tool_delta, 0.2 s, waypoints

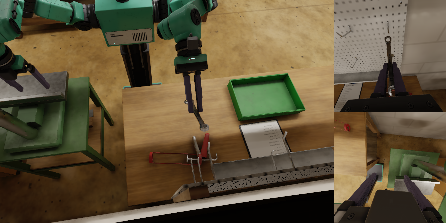R -468 600 379, 0 100 0, -99 0 -14, 80. L 82 476 236, 13 49 -86, -99 0 -14, 13. Camera 1018, 1 90 43, 100 -1 0

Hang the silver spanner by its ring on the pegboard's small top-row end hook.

R500500500 L500502500500500500487
